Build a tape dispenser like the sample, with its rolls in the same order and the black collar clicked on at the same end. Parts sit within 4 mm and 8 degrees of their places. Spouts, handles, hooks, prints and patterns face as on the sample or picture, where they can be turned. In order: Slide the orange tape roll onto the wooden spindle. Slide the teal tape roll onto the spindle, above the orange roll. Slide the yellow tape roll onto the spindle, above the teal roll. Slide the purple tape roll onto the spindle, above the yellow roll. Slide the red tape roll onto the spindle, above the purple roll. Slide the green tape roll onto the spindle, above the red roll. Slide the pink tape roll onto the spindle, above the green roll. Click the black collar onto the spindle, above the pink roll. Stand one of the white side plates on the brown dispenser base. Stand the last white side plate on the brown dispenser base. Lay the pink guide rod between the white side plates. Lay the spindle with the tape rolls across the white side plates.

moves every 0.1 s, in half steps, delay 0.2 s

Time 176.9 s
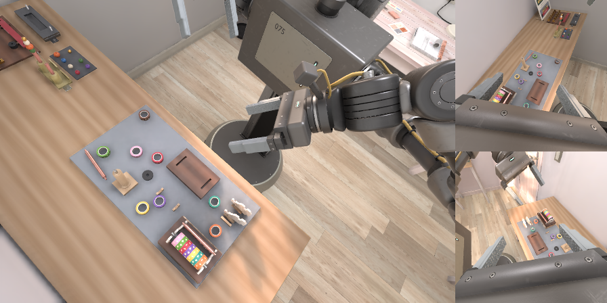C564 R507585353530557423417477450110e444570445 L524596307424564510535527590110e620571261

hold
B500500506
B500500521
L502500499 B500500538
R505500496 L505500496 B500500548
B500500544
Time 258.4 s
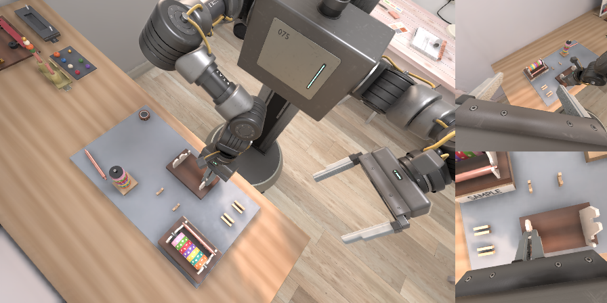C564 R515680303474591469422500563005e487585348 L564597270428564473488527596110e668574273

R498508501e506496499
R498510501e499506498
R499512503e501510497
R499514503
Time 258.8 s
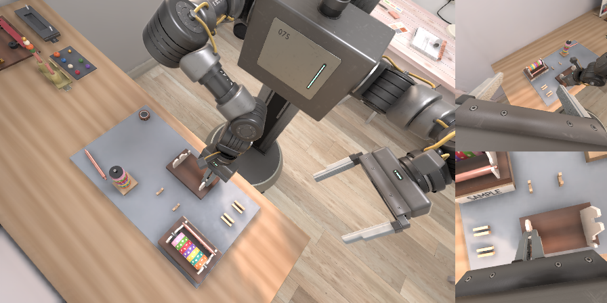C564 R515681303474591468423500563005e489583347 L564597270428564473488527596110e668574273

R498514501
R498514501
R498516501
R499518503
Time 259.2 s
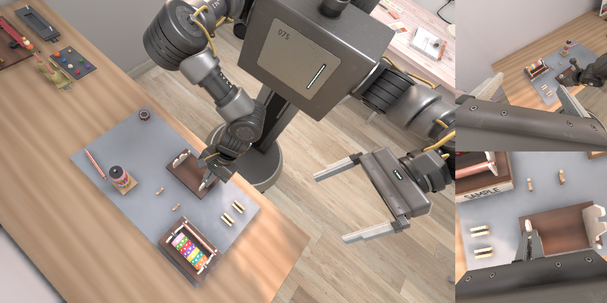C564 R515683303474591468423500563005e489584347 L564597270428564473488527596110e668574273

R498522501
R498526501
hold
hold
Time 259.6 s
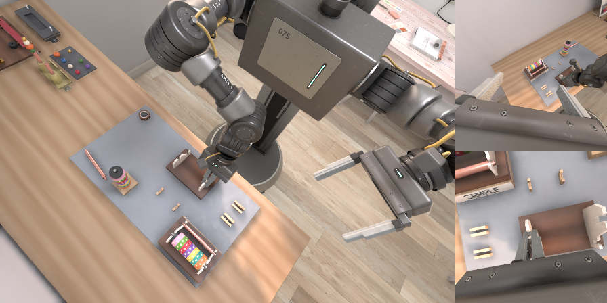C564 R515684303473591467423500563005e489585346 L565596271428564473488527596110e668574273

R497502499502500499500
hold
hold
hold
hold
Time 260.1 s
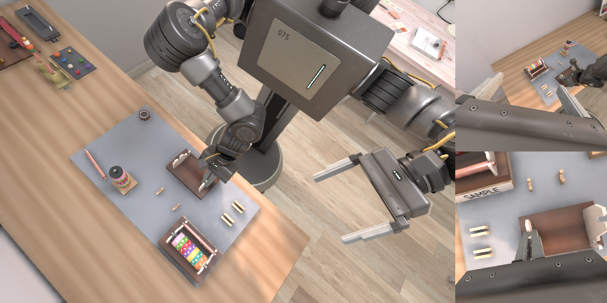C564 R515683303473591468423500563005e489585347 L564597270428564473488526596110e668574273

hold
R499504503502500499525
R499502503
hold
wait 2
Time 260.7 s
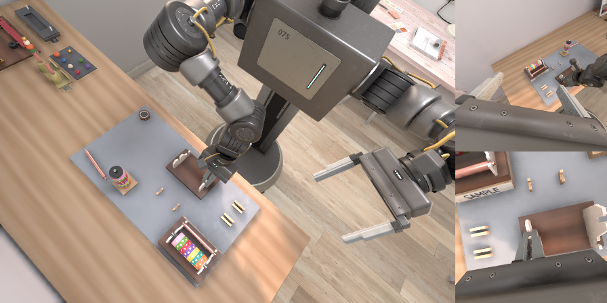C564 R515684303474591468423500563014e489585347 L564597270428564473488527596110e668574273

hold
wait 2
R501490502
R502470504
R507448508500494500500
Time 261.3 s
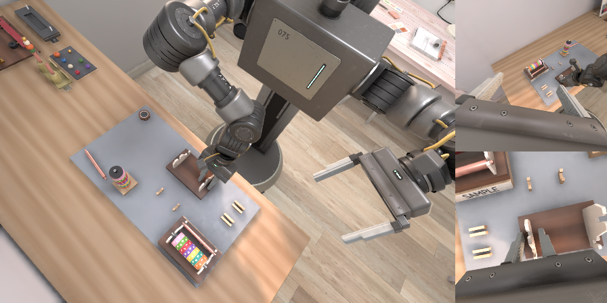C564 R515684303474591468423500563030e489584347 L564597270428564473488527596110e668574273

R513432516500484500500
R493428520503472501500
R453434519503464501500
R419446515502460499500
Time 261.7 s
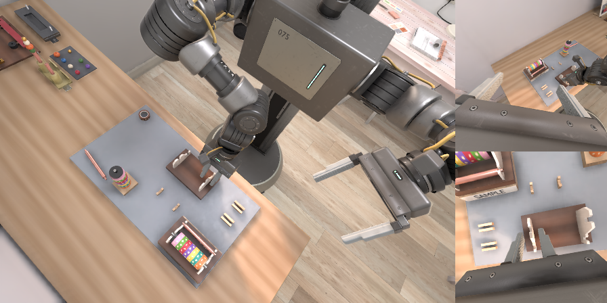C564 R516674305475591467420500559030e488577350 L564597270428564473488526596110e668574273

R405458514502460499500e391478592
R401466511502460499500e402488595
R402470508502462499500
R401478507502462499500
